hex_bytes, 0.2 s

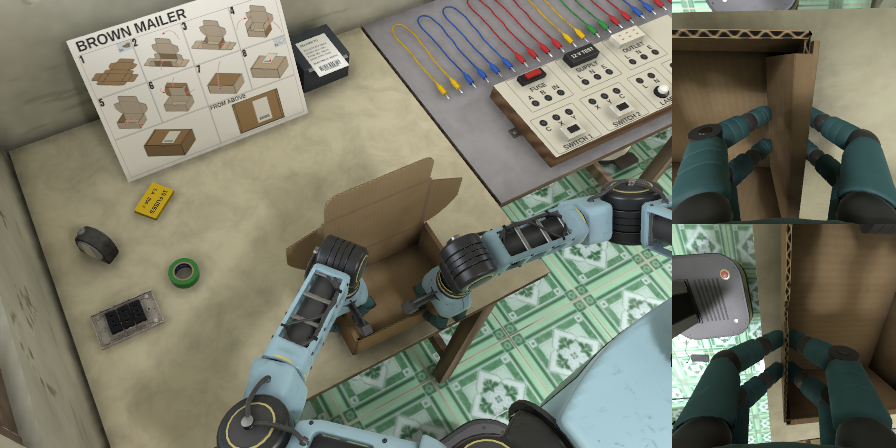R 212 1039 448, -6 99 9, -47 -11 87, 0, tips 18 -5 130, 19 7 131, -19 6 131, -19 -6 130. L 48 1069 447, 5 100 3, -88 6 -46, 24, tips 18 22 130, 19 -18 129, -19 -19 129, -19 21 130. Base. Camera 1098, 3 86 51, 100 -3 0

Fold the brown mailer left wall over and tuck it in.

800800800800800800FFF80080080080080080080080080080080080080581D8167BB8057FFED88007CA7FB80083A7ED80083A7FA8007BF7F1800800800
